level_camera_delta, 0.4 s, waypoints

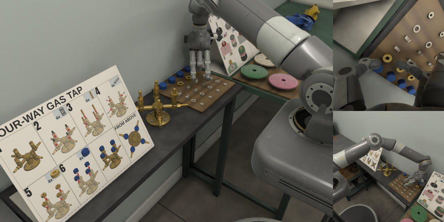R 137 680 1211, 0 100 -3, 3 -3 -100, 36, tips 0 -31 158, 30 125 157, 0 28 160, -30 122 159. Base. Camera 727, 0 61 79, 100 0 0

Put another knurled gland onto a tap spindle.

R498535501500499500501t500500500i500500501m500500500r500504496
